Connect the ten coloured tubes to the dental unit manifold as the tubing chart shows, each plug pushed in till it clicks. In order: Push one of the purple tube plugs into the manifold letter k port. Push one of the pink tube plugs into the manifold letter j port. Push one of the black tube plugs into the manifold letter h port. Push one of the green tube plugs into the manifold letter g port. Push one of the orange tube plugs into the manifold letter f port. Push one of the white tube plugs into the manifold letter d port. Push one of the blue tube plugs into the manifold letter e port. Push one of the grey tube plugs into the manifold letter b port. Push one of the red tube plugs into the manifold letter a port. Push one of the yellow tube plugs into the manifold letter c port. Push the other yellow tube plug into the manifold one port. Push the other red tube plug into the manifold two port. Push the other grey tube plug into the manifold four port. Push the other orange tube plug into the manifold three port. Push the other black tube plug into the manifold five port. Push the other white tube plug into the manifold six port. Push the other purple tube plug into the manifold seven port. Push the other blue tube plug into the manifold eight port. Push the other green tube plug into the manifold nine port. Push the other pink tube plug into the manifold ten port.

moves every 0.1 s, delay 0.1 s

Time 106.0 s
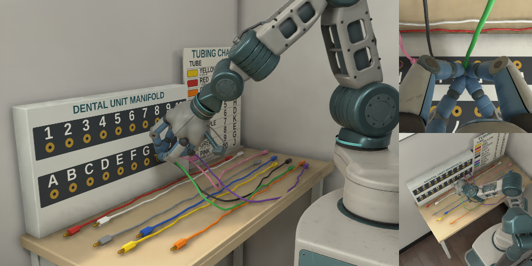C513 R476568490443570542418450473006t500484656i514500656m500509652r491500652e564473459

R493515515
R496508506
hold
hold
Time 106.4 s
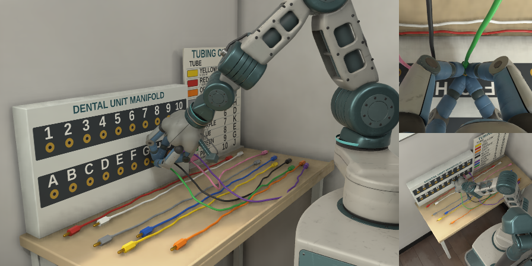C513 R474572494443570542418450473006t500484656i514500656m500509652r491500652e560475461

hold
R496501502500499500500
R493501504500498500500
R493501504
R495500503500499500500
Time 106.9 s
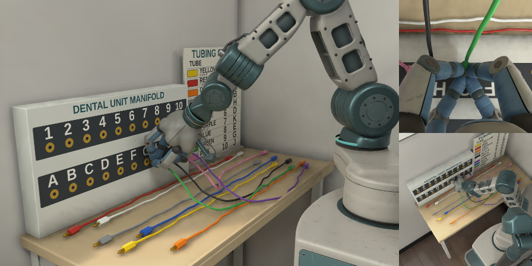C513 R472572495442570541419450471006t500484656i514500656m500509652r491500652e559476462

R496500502
R496500503
R496500504
R496498504
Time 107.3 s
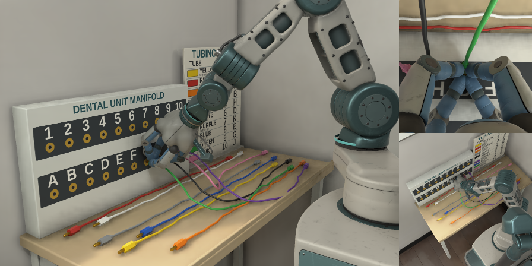C513 R470572496442571541419450471006t500484656i514500656m500509652r491500652e557476462

R494497505
R492498507
R491499508
R490498508501500502500
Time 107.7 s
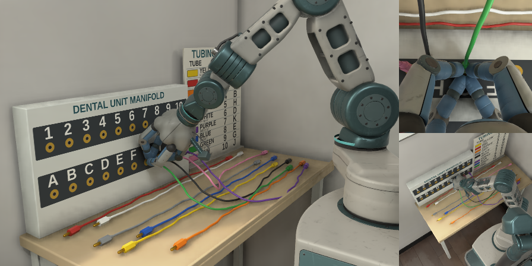C513 R468572497442571540418450471005t500485655i514500656m500509652r491500652e556476463

R492500507506501508500
R495500505510501514500
R496499503508500512500
R495499504504500506500
